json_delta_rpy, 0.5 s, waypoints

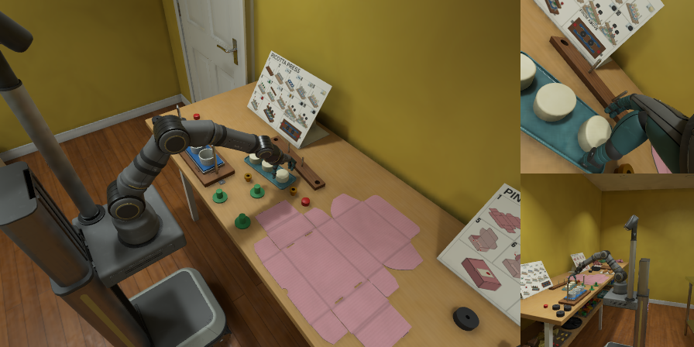R 614 -80 924, 0 0 -100, 100 0 0, 70, tips 13 -2 105, 20 80 105, 5 81 105. Base. Camera 42 -739 1780, 41 58 -71, 82 -58 0

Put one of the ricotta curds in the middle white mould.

{"arm": {"position": {"x": 0.0, "y": 0.3, "z": -8.3}, "rotation": {"roll": 0.0, "pitch": 0.0, "yaw": 0.8}, "grip": 0.79, "thumb": {"thumb_x": 0.0, "thumb_y": 3.2, "thumb_z": 0.3}, "index": {"index_x": 0.0, "index_y": -3.8, "index_z": 0.0}, "middle": {"middle_x": -0.1, "middle_y": -2.7, "middle_z": 0.0}}, "base": {"forward": 0.2, "left": 0.0, "turn_left": 0.0}}
